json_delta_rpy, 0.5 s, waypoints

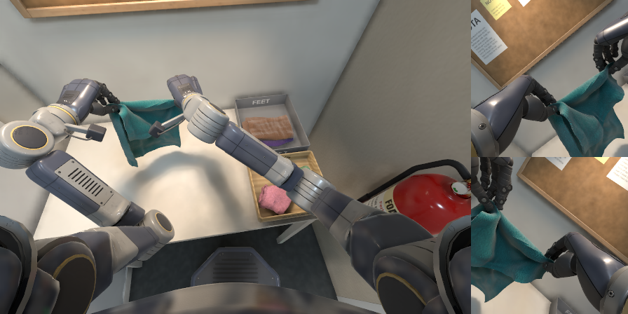R 551 170 1111, 52 28 -81, 71 38 59, 3, tips 16 39 125, 21 58 126, 4 56 126, -13 49 122, -28 51 109. L 503 335 1141, 59 -4 -81, -81 5 -59, 3, tips 16 -36 125, 22 -53 126, 4 -55 126, -13 -47 122, -28 -49 109. Base. Head 0 58. Camera 103 1 1507, 53 0 -85, 0 -100 0

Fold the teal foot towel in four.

{"right": {"position": {"x": -10.8, "y": -7.1, "z": 6.2}, "rotation": {"roll": -0.1, "pitch": 0.6, "yaw": 0.5}, "grip": 0.00, "thumb": {"thumb_x": 1.5, "thumb_y": 18.4, "thumb_z": -7.0}, "index": {"index_x": -0.6, "index_y": -13.0, "index_z": -4.7}, "middle": {"middle_x": 0.4, "middle_y": -6.3, "middle_z": -3.2}, "ring": {"ring_x": 0.0, "ring_y": -0.4, "ring_z": -0.1}, "little": {"little_x": 0.0, "little_y": 0.1, "little_z": 0.0}}, "left": {"position": {"x": -10.8, "y": -5.8, "z": 0.7}, "rotation": {"roll": 0.3, "pitch": 0.7, "yaw": -5.1}, "grip": 0.00, "thumb": {"thumb_x": 1.2, "thumb_y": -21.0, "thumb_z": -7.7}, "index": {"index_x": -1.8, "index_y": 13.5, "index_z": -5.1}, "middle": {"middle_x": 0.5, "middle_y": 6.2, "middle_z": -3.0}, "ring": {"ring_x": 0.2, "ring_y": 0.2, "ring_z": 0.1}}, "base": {"forward": 0.0, "left": -0.1, "turn_left": 0.0}}
